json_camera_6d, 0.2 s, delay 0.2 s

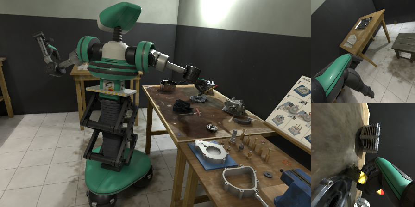R 406 -98 1625, 55 82 -12, 59 -28 75, 37, tips 15 20 124, 20 71 125, 4 72 125, -13 66 121, -28 68 109. L -867 -376 1650, -6 92 39, -27 36 -89, 96, tips 15 12 123, 21 -106 124, 4 -106 125, -13 -107 122, -28 -104 102. Base. Camera 581, 6 -92 -39
{"right": {"position": [0.406, -0.098, 1.625], "rotation": [-0.587, 0.490, 0.644, 0.591, -0.284, 0.755], "gripper": 0.037, "thumb": [0.015, 0.020, 0.124], "index": [0.020, 0.071, 0.125], "middle": [0.004, 0.072, 0.125], "ring": [-0.013, 0.066, 0.121], "little": [-0.028, 0.068, 0.109]}, "left": {"position": [-0.867, -0.376, 1.650], "rotation": [0.962, 0.157, -0.224, -0.267, 0.365, -0.892], "gripper": 0.096, "thumb": [0.015, 0.012, 0.123], "index": [0.021, -0.106, 0.124], "middle": [0.004, -0.106, 0.125], "ring": [-0.013, -0.107, 0.122], "little": [-0.028, -0.104, 0.102]}, "base": [0.000, 0.000, 0.000]}

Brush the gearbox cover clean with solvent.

{"right": {"position": [0.458, -0.079, 1.590], "rotation": [-0.586, 0.490, 0.645, 0.590, -0.288, 0.754], "gripper": 0.022, "thumb": [0.018, 0.059, 0.110], "index": [0.020, 0.048, 0.118], "middle": [0.004, 0.058, 0.120], "ring": [-0.013, 0.064, 0.121], "little": [-0.028, 0.067, 0.109]}, "left": {"position": [-0.866, -0.376, 1.650], "rotation": [0.962, 0.157, -0.224, -0.267, 0.366, -0.892], "gripper": 0.096, "thumb": [0.015, 0.012, 0.123], "index": [0.021, -0.106, 0.124], "middle": [0.004, -0.106, 0.125], "ring": [-0.013, -0.107, 0.122], "little": [-0.028, -0.104, 0.102]}, "base": [0.000, 0.000, 0.000]}
